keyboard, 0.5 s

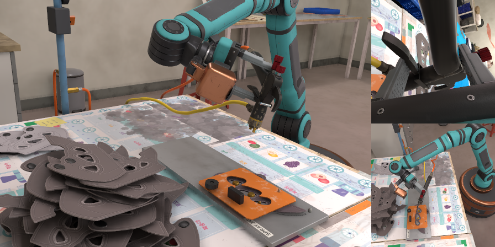R 176 217 841, 93 33 -16, 30 -94 -18, 69. Base. Camera 464, 1 36 93, 100 -4 0

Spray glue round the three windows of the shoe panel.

> d7 r1 w2 x1
